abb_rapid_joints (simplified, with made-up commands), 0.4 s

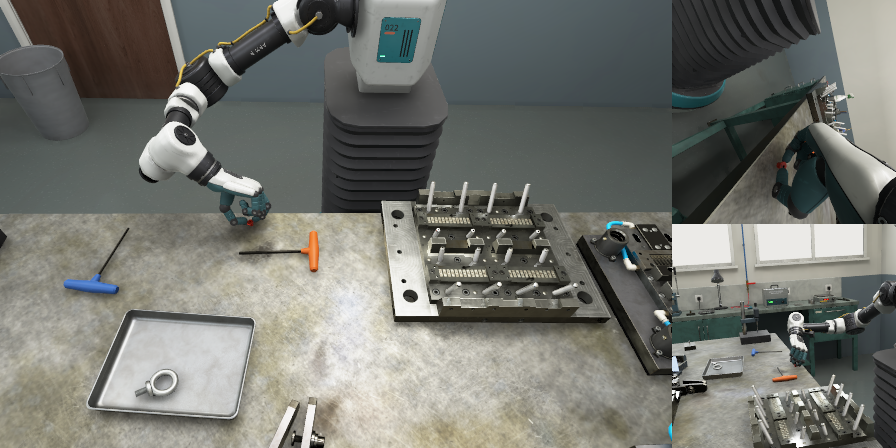R joints 9 59 88 -75 82 60, 428 -332 7, 46 16 -87, -28 96 3, 2, tips 18 34 106, 18 58 108, 6 43 69, -9 41 61, -21 40 55. Torso joints 272. Camera 1022 -208 686, -66 6 -75, 5 100 5
MoveAbsJ [9.4,58.7,87.8,-75.5,81.6,60.2], v10, fine, tool0;
g_MoveTo 2.1;
Set_thumb [18.0,33.8,105.9];
Set_index [18.4,58.3,107.7];
Set_middle [6.1,43.4,68.7];
Set_ring [-9.5,40.7,61.2];
Set_little [-21.2,40.1,55.4];
Set_torso [272.5];

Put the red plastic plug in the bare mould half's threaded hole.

MoveAbsJ [9.3,58.5,87.6,-75.7,81.6,60.0], v10, fine, tool0;
g_MoveTo 0.0;
Set_thumb [18.2,35.4,104.9];
Set_index [18.8,56.4,107.4];
Set_middle [6.1,43.5,68.8];
Set_ring [-9.6,40.3,61.6];
Set_little [-20.9,40.0,55.3];
